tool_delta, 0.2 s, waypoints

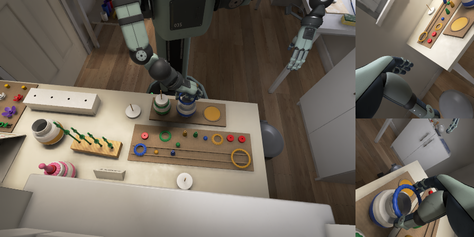R 51 605 417, 1 100 -1, 100 -1 8, 67, tips 13 -1 105, 19 81 107, 5 77 105, -8 36 47. L 453 519 551, 0 100 -1, 26 1 97, 81, tips 12 15 101, 17 -94 101, 4 -95 103, -10 -95 100. Base. Camera 1478, 2 88 47, 100 -2 0

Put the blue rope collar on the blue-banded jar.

R501502514501502499485t500506500i500500500m500493500r500500500 L500500500500500500500t500501500i500500499r500500500 B500500500
